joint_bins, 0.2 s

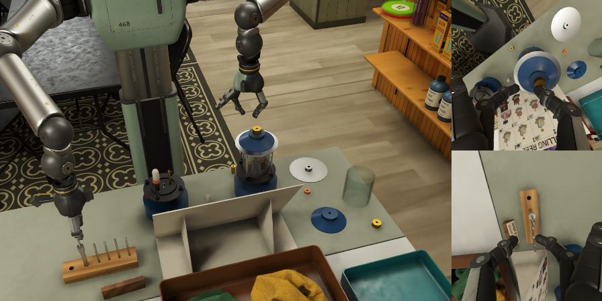R joints 93 28 -119 64 -66 14 -50, 647 -284 208, -1 0 -100, -100 4 1, 29, tips 0 -24 145, 23 102 129, 0 22 147, -23 98 133. L joints 117 57 -121 131 -75 5 32, 414 268 323, 1 0 -100, 63 78 1, 24, tips 0 22 145, 23 -102 129, 0 -20 146, -23 -99 132. Torso joints 904. Base. Camera 1563 -107 1146, -75 19 -63, 27 96 -2

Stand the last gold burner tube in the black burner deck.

124 122 125 113 130 135 121 59 128 128 128 128 128 128 128 128 128 128 128 128 125 121 128 121 129 130 128 49 128 128 128 128 128 128 128 128 128 128 128 128 128 105 145 128
